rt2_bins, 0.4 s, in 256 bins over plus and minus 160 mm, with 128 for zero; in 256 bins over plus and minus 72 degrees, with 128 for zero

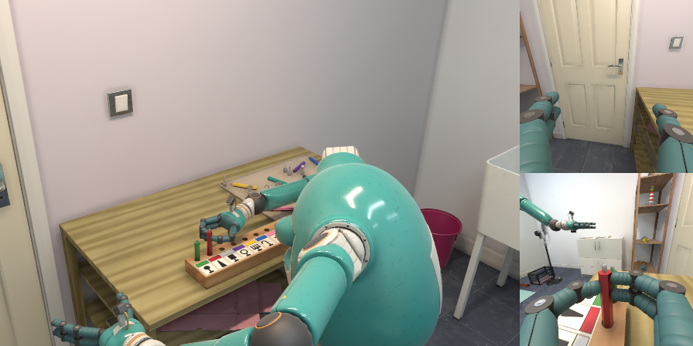R 399 -132 106, 46 89 -4, 89 -46 2, 10, tips 0 -14 129, 12 12 130, -12 12 130. L 536 332 205, 83 -55 -5, -55 -83 -6, 126, tips 0 75 145, 12 -74 147, -12 -74 147. Base. Camera 79 1145 977, 12 -89 -45, -99 -15 3

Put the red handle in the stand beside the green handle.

0 128 128 116 128 128 128 255 128 128 128 128 128 128 128 128 128 128 128 128 128 128 128 0 128 128 128 128 128 128 128 128 128 128 128 128
